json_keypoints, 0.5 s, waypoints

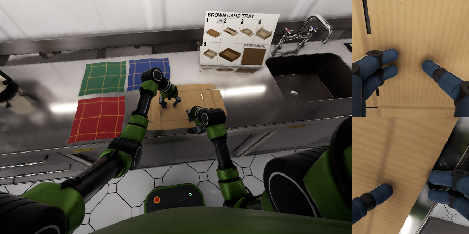R 454 -159 5, 7 6 -100, -93 -35 -9, 40, tips 0 -29 129, 12 29 131, -12 27 131. L 594 -50 20, 1 0 -100, -11 -99 0, 30, tips 0 24 146, 12 -23 147, -12 -23 146. Base. Camera 96 -10 773, 48 -7 -87, -15 -99 0
{"right": {"points": [445.9, -166.7, 124.4, 482.0, -148.5, 7.6, 426.4, -169.7, 2.3], "thumb": [0.0, -28.8, 129.2], "index": [11.5, 28.6, 131.1], "middle": [-11.5, 27.5, 130.8]}, "left": {"points": [592.9, -49.8, 139.7, 590.8, -75.2, 19.8, 596.3, -25.4, 19.6], "thumb": [0.0, 24.0, 145.6], "index": [11.5, -23.4, 146.5], "middle": [-11.5, -23.0, 146.5]}, "base": [0.0, 0.0, 0.000]}

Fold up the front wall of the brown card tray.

{"right": {"points": [448.0, -166.4, 130.5, 483.2, -148.4, 13.7, 429.8, -168.8, 8.5], "thumb": [0.0, -29.0, 129.3], "index": [11.5, 22.6, 128.1], "middle": [-11.5, 27.8, 130.4]}, "left": {"points": [591.5, -49.8, 131.7, 588.8, -75.1, 11.7, 594.5, -24.4, 11.7], "thumb": [0.0, 25.8, 146.4], "index": [11.5, -22.7, 146.6], "middle": [-11.5, -22.1, 147.3]}}
